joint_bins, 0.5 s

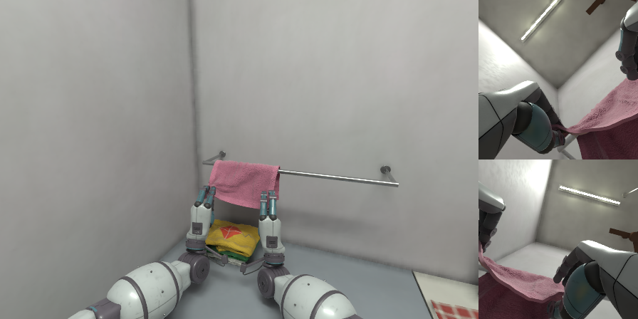R joints 91 8 -77 46 75 84 -32, 988 34 1066, 86 9 49, -49 -4 87, 38, tips 21 27 153, 30 83 154, 6 87 154. L joints 85 29 -63 60 71 74 -25, 994 230 1084, 90 -3 44, 44 0 -90, 0, tips 18 -44 154, 26 -62 154, 7 -60 154. Torso joints 401. Base. Head 9 14. Camera 240 14 1402, 96 15 -25, 15 -99 0

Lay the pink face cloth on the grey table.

127 128 128 128 128 128 128 46 128 133 128 128 122 128 128 122 128 128 128 128 128 128 128 128 0 128 128 128 128 128 128 128 128 128 128 128 128 128 128 128
